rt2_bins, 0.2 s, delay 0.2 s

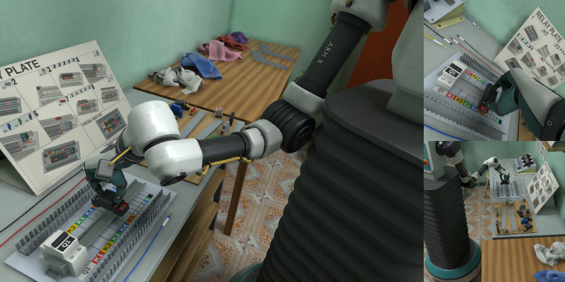R 491 -343 880, 0 1 -100, 51 -86 -1, 17, tips 16 24 124, 15 67 125, 7 45 63, -10 42 56, -22 42 51. Base. Camera 599 80 1322, -55 -61 -57, -79 60 11

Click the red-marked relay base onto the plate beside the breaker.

0 146 133 113 128 128 128 251 128 128 128 128 128 128 128 128 128 128 128 128 128 128 128 128 128 128
